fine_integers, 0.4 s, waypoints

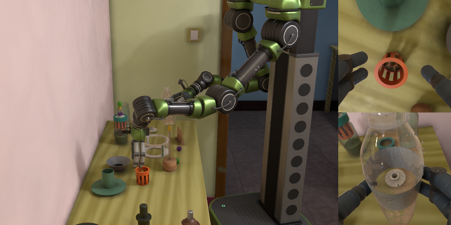R 460 -173 133, 86 -12 -49, -18 -98 -8, 47, tips 0 -31 145, 12 33 146, -12 33 146. L 719 346 100, 12 5 -99, 1 -100 -5, 68, tips 0 43 145, 12 -42 146, -12 -42 146. Camera 958 1827 823, -23 -91 -33, -97 24 0
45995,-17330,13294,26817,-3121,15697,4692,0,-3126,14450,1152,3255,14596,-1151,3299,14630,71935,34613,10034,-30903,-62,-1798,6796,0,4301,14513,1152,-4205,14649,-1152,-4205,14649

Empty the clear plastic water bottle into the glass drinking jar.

44993,-17555,10494,25980,-2276,15817,3207,0,-2128,14253,1151,2466,14458,-1151,2349,14458,71942,34611,10032,-30903,-61,-1801,6863,0,4329,14514,1151,-4256,14649,-1152,-4256,14649
